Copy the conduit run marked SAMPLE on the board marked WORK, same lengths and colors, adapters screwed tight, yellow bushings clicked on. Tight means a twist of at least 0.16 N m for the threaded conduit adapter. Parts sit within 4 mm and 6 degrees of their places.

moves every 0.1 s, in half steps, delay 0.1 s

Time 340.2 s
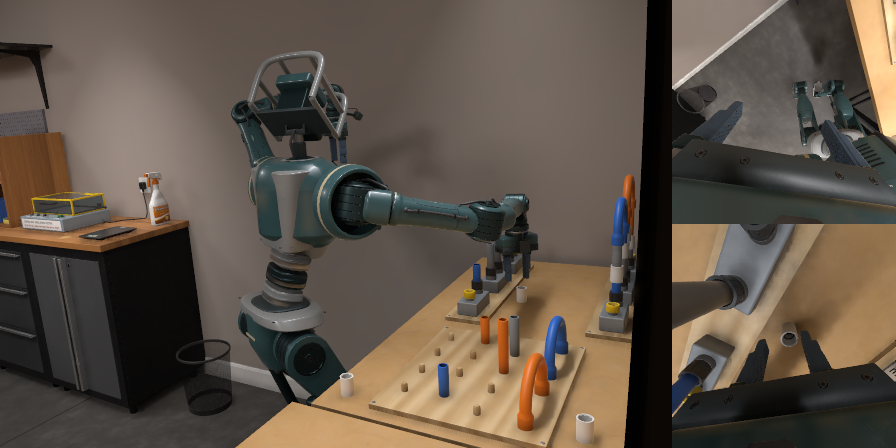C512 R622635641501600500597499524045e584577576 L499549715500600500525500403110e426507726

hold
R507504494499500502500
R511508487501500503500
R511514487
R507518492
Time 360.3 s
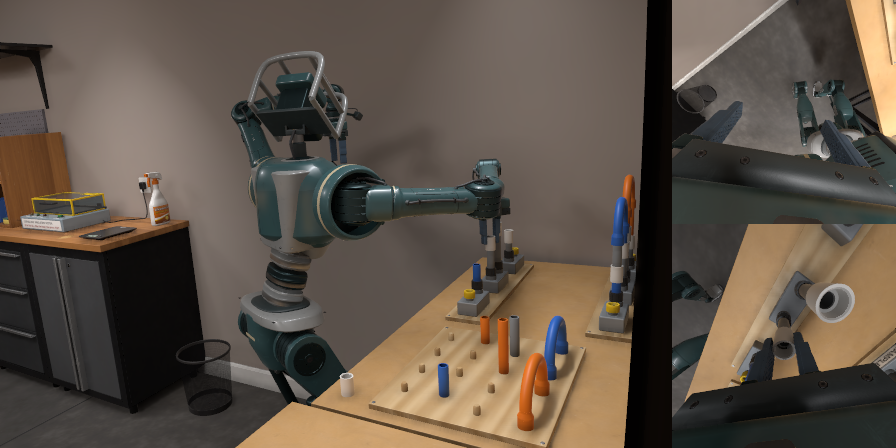C512 R607611657500600500597500524027e585565585 L499549715500600500525500403110e426507726

R500502500500500500518
hold
hold
hold
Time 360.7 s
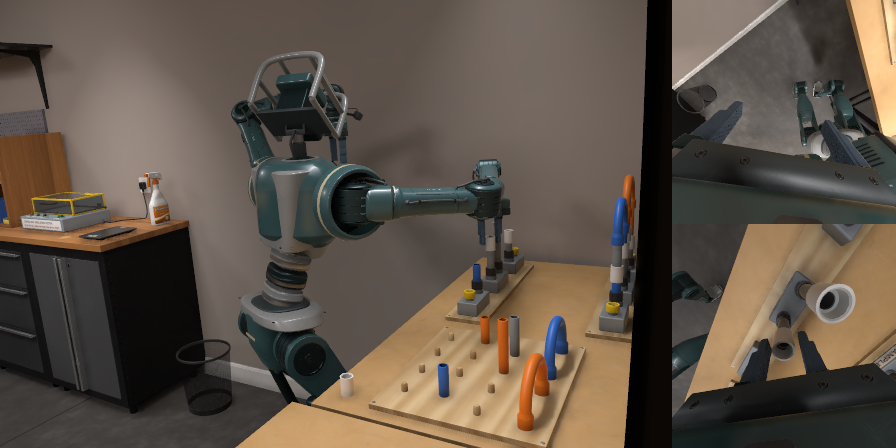C512 R607612657500600500597500524043e585565585 L499549715500600500525500403110e426507726

R498498499
R498482499
R499462497
R491454473
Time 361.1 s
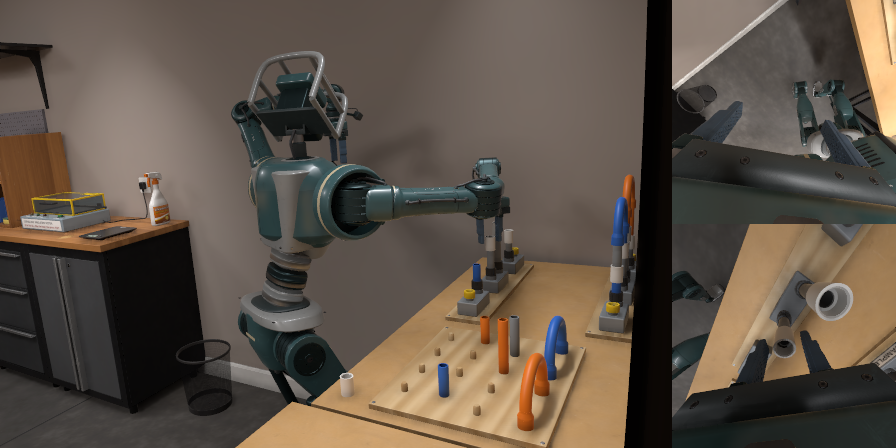C512 R607609657500600500597500524045e585565585 L499549715500600500525500403110e426507726

R480462441
R474480413
R471500403
R468512400
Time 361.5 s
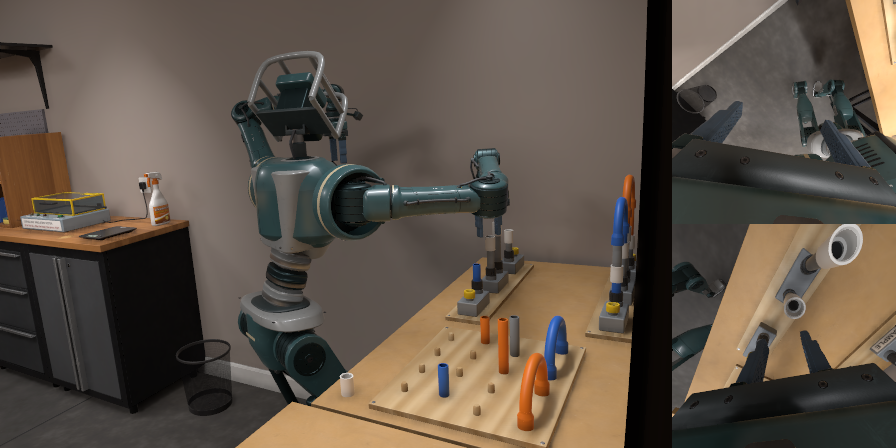C512 R603603644501600501597499524045e585562574 L499549715500600500525500403110e426507726

R466516399
R466516399
R468518400
R470522407
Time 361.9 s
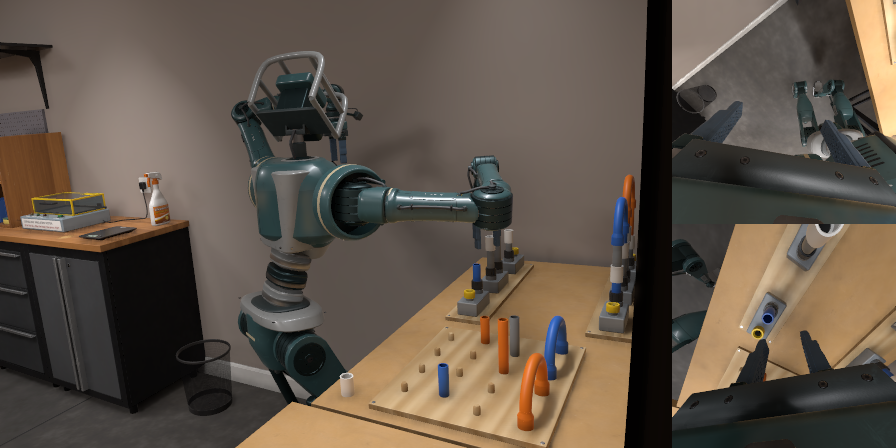C512 R596606623501600501597499524045e582564552 L499549715500600500525500403110e426507726

R474528419
R482528441
R491526469
R496518488497500501500
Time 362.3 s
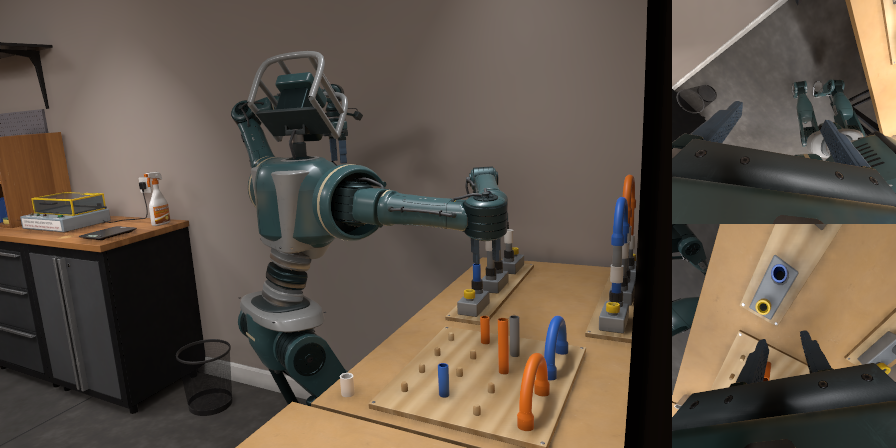C512 R591611608501600501597499524045e574565535 L499549715500600500525500403110e426507726

R498510495
hold
hold
hold
hold
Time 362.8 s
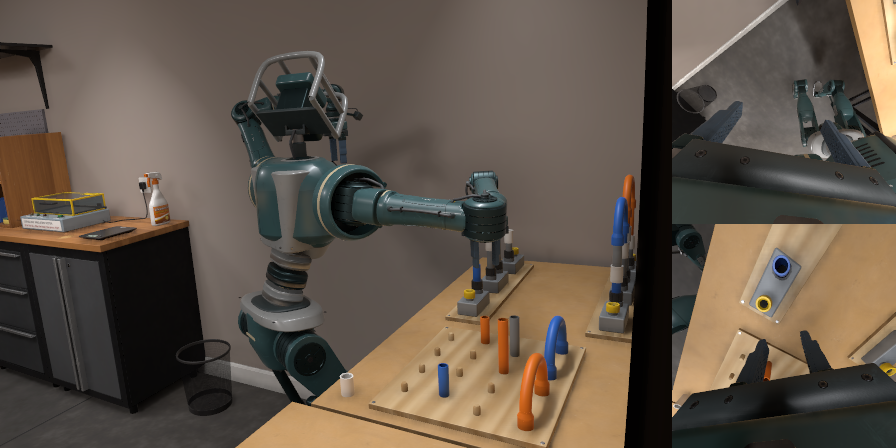C512 R591613607500600500597500524045e573566534 L499549715500600500525500403110e426507726

B502503498
B504507494
B507512491
B510516487
B513520484
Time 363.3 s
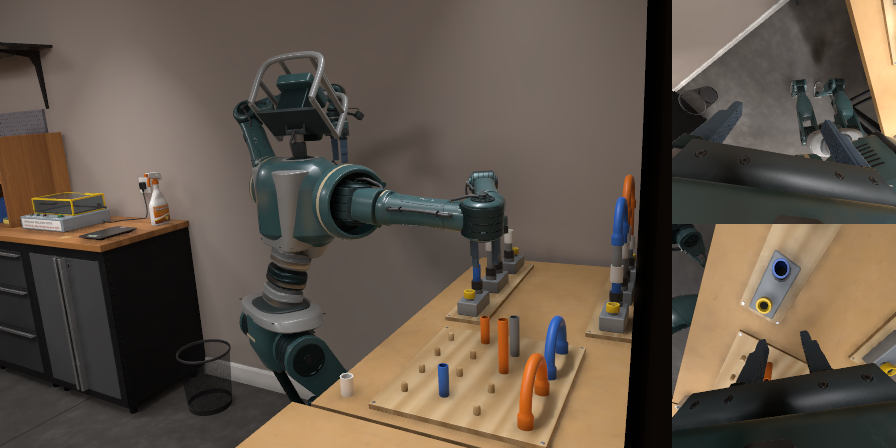C512 R591613608500600500597500522045e572566536 L501549718500600500523500403110e428507730

B515524481
B517527479
B519530476
B521532474
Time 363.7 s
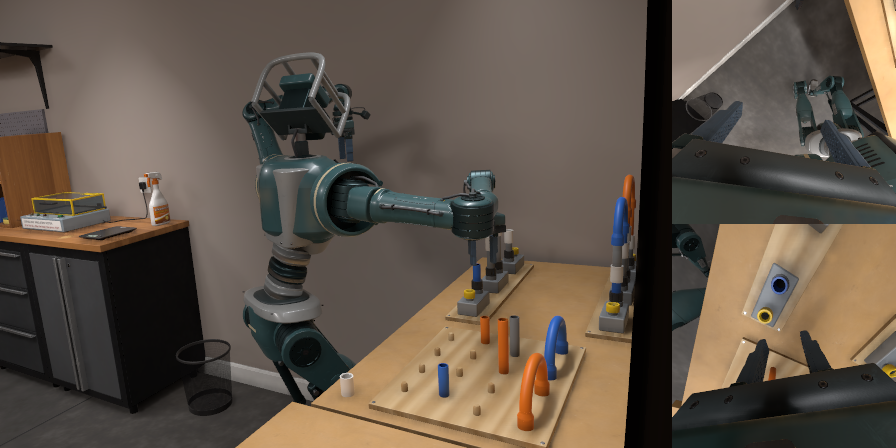C512 R591613613500600500599500517045e568566542 L506549727500600500518500402110e434507743

B522535472
B523536471
B524538470
B525538469
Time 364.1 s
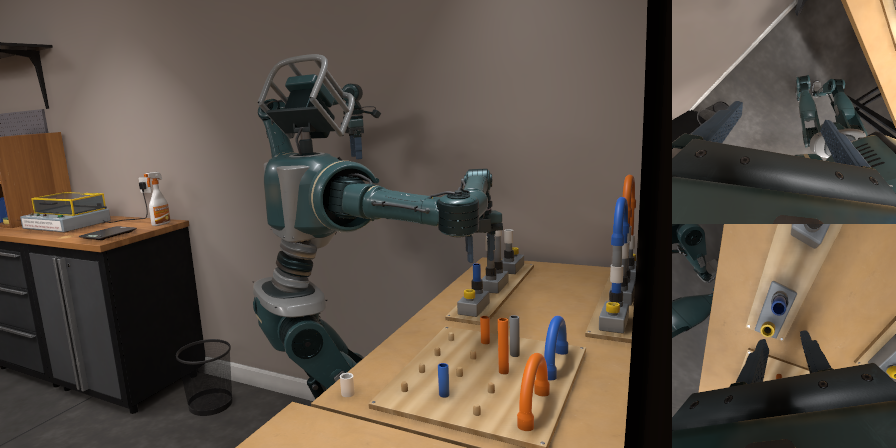C512 R591613620500600500600500509045e562566551 L516549741500600500510500400110e445507762

B525538469
B525538469
B524537470
B523536471
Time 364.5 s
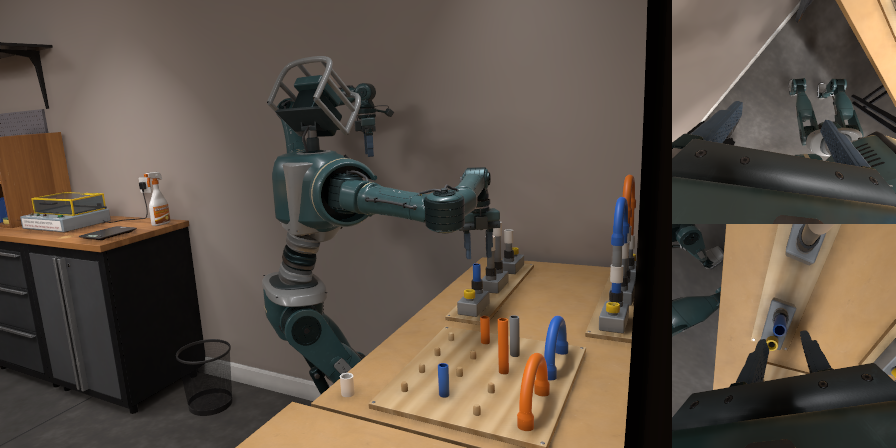C512 R592613628500600500600500500045e557566562 L528549755500600500501500400110e460507783

B522534473
B520532474
B518529476
B516526479
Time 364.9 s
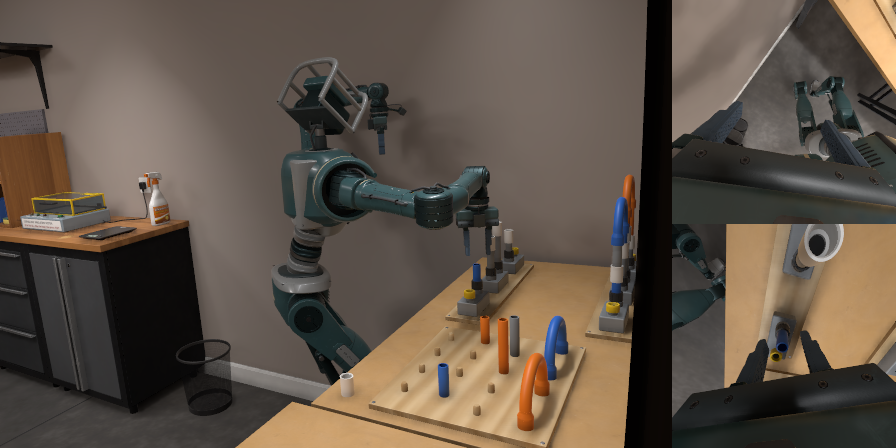C512 R593613636500600499600500492045e553566572 L540549768500600500493500400110e474507800

B514522483
B512518486
B509514488
B506510491
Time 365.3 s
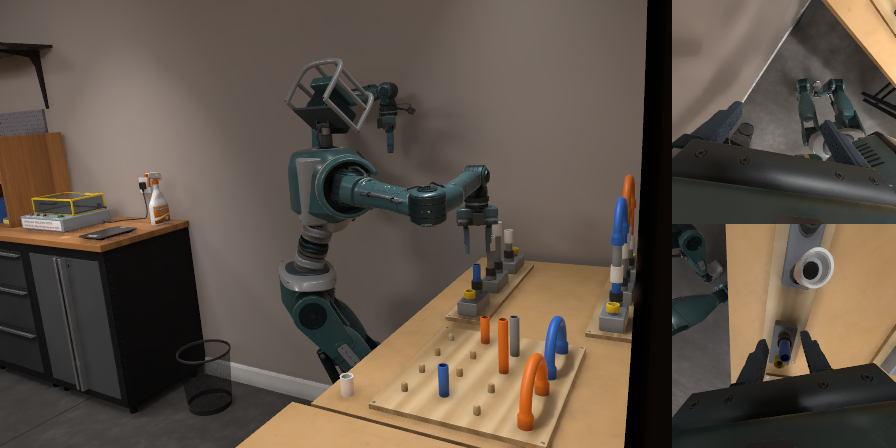C512 R594613640500600499599500486045e551566579 L549549775500600500487500401110e485507811

B503506495
hold
hold
hold
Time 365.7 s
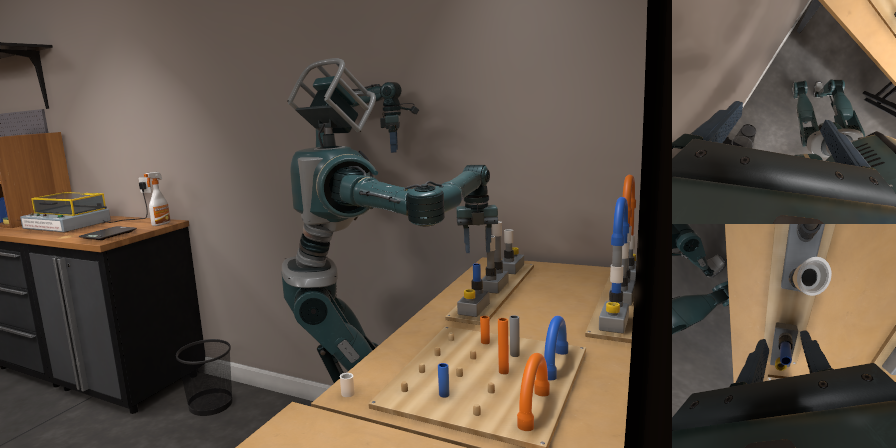C512 R595613641500600499599500485045e550566581 L551549777500600500486500401110e488507814

R483500478500502500500
R462502455502506501500
R442504434502508501500
R432506422500508500500
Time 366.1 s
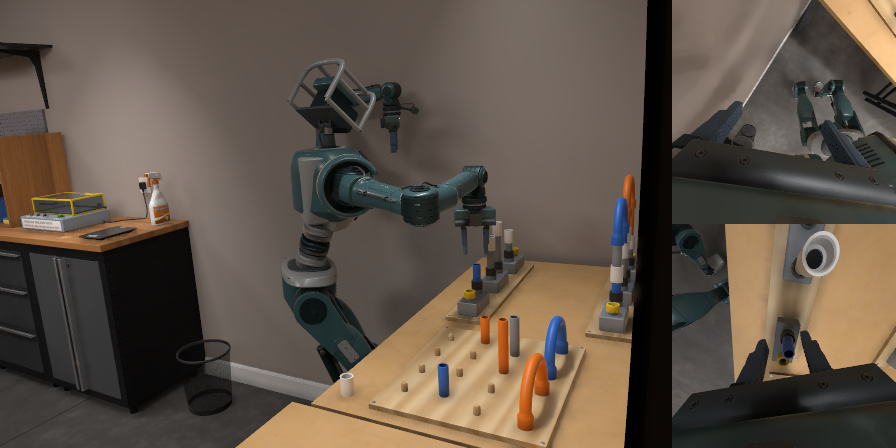C512 R591613637500600500599500483045e544565577 L551549777500600500486500401110e488507814

R428506416500508500500
R426506413500508500500
R426510413499506502500
R428512416499506502500
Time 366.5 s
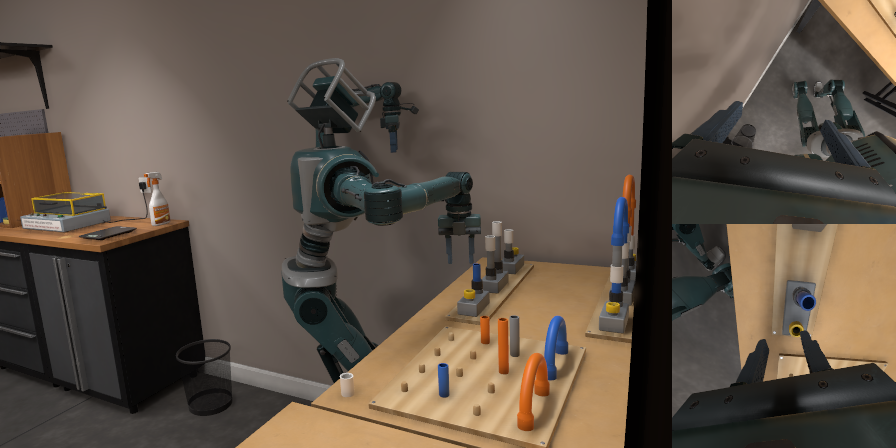C512 R576615620501600500597500477045e520560568 L551549777500600500486500401110e488507814

R428512416500508500500
R428512416500508500500e377470512
R426512415499506502500e382474521
R428512416499506502500e397478528
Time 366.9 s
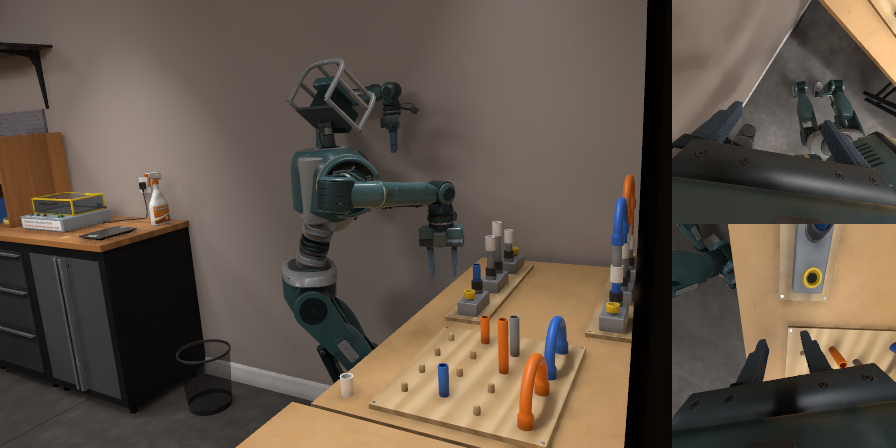C512 R561617602500600500596500472045e494552568 L551549777500600500486500401110e488507814

R428514414500508500500e405474536
R428514414500508500500e412480539
R426514415499508502500e423488539
R428512416499508502500
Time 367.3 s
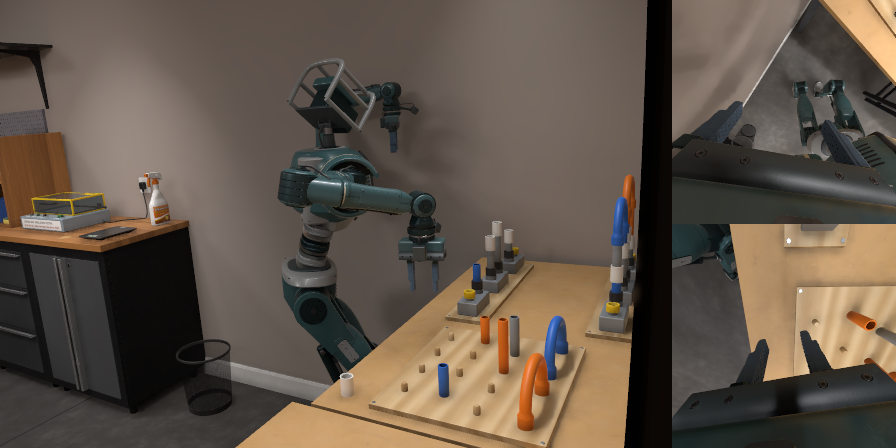C512 R546620584500600500594500467045e473548575 L551549777500600500486500401110e488507814

R428512414499508502500
R428514416500508500500
R428514416498506499500e461500530
R428512416498506499500e467510524
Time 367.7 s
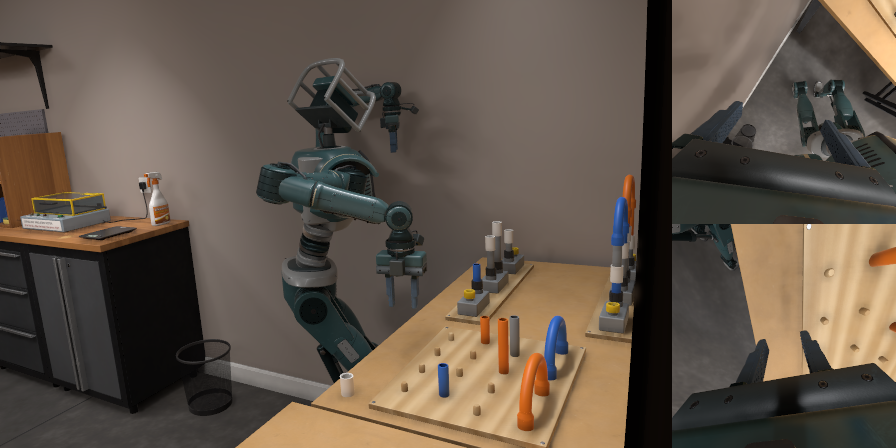C512 R531623566500600501592500462045e461546583 L551549777500600500486500401110e488507814

R428512416499508502500e476510517
R426514415499508502500e482510512
R428514416500508500500
R428514416500508500500
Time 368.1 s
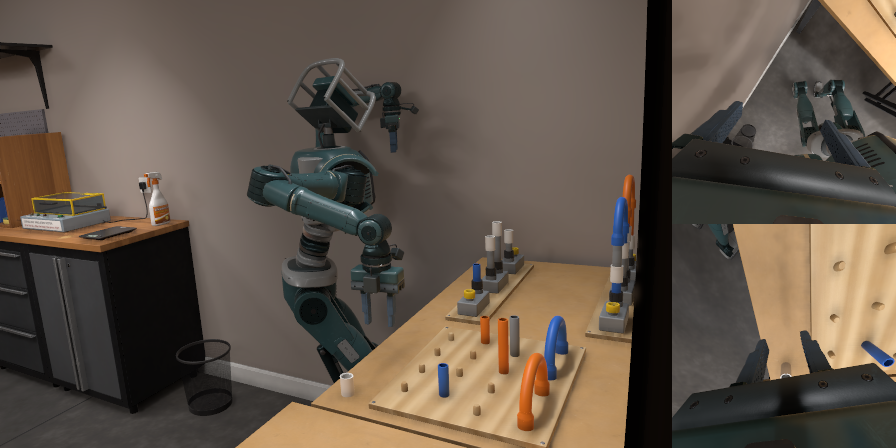C512 R516626548500600500590500457045e455548587 L551549777500600500486500401110e488507814

R428514416499508502500
R431516417497506501500
R437522426497506501500e509528488
R447526438499506502500e511534487
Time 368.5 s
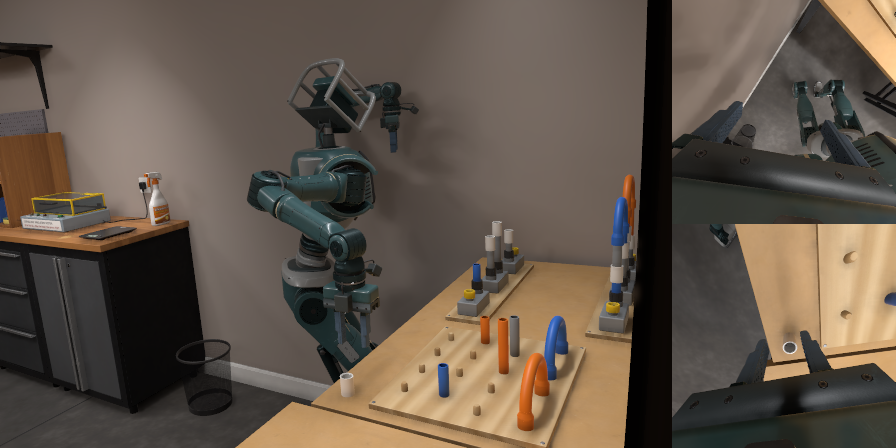C512 R501629530500600500588500452045e456551586 L551549777500600500486500401110e488507814

R465526458500506500500e514524486
R483524476500506500500e509518493
R495514492e503512497
R499508497e503502497
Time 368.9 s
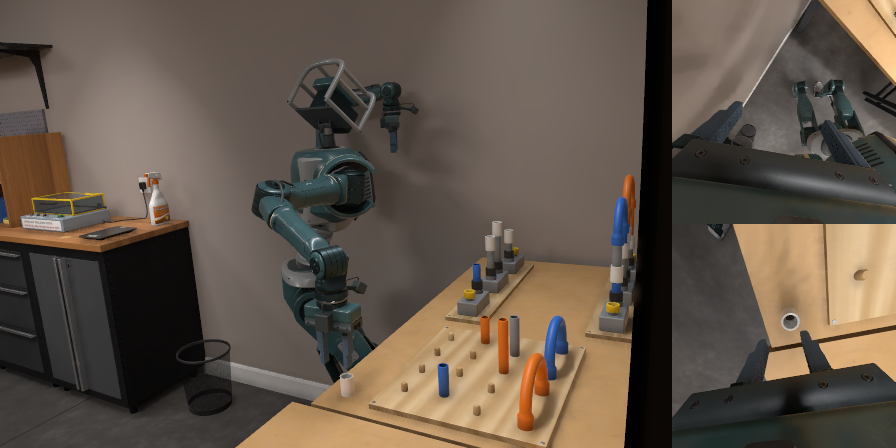C512 R493635520500600501586500448045e458557583 L551549777500600500486500401110e488507814

Re499500502
hold
hold
hold
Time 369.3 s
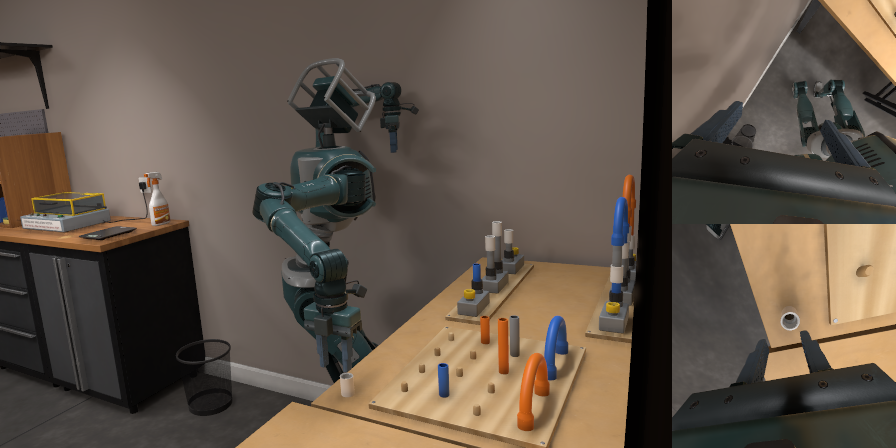C512 R493636520500600500585500448045e458558583 L551549777500600500486500401110e488507814

R515496506
R528494511499500502500
R528496511
R519500507
